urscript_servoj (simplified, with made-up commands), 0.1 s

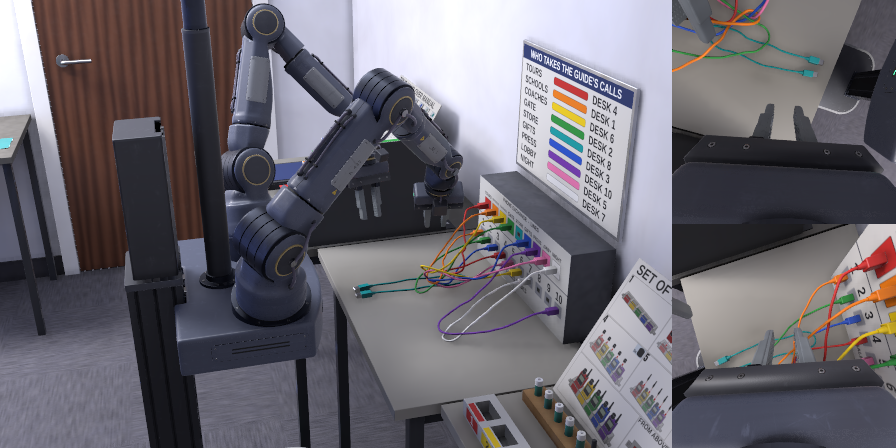R joints -29 52 -1 88 10 31 -59, 496 124 154, 10 48 -87, 98 -21 0, 28. L joints 20 14 18 126 -16 38 -67, 355 197 162, 6 -25 -97, -97 -23 0, 28. Torso joints 531. Base. Camera -92 -1559 938, 18 90 -40, 98 -21 -3
right: servoj([-0.5011, 0.9052, -0.0091, 1.5349, 0.1688, 0.5438, -1.0265])
right: rq_move(191)
left: servoj([0.3519, 0.2500, 0.3118, 2.2029, -0.2870, 0.6545, -1.1746])
left: rq_move(191)
set_torso([0.531])
set_base([0.000, 0.000, 0.0000])

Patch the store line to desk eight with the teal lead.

right: servoj([-0.3937, 0.9226, 0.1137, 1.5321, 0.1085, 0.6510, -1.2623])
left: servoj([0.4118, 0.2761, 0.3748, 2.1958, -0.2667, 0.7149, -1.4558])
set_base([0.000, 0.000, -0.0001])
